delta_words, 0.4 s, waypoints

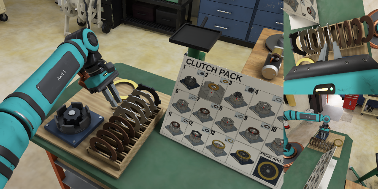R -95 586 641, 43 87 -25, -50 0 -87, 16. Base. Camera 1629, -1 65 76, 100 1 0

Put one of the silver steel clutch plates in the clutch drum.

R right 12 down 23 near 7
